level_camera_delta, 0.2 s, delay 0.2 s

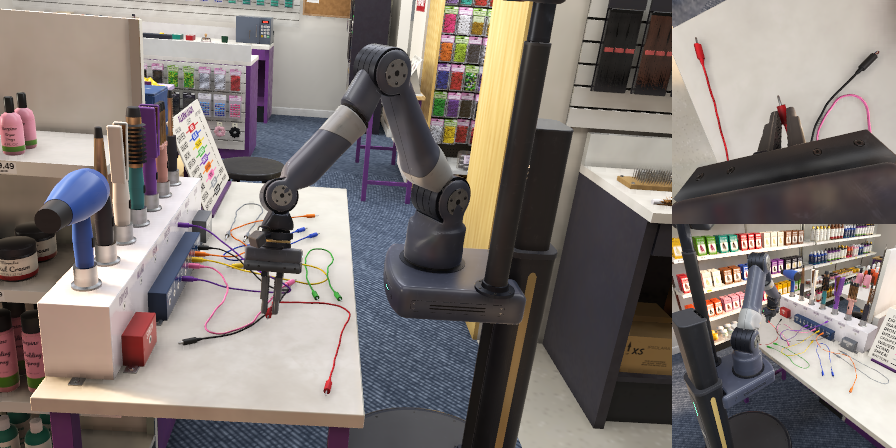R -91 592 1094, -1 93 -35, -100 1 5, 11. Base. Camera 661, 2 35 94, 100 -7 0

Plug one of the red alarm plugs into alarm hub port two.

R442498564499578501489 B500500500
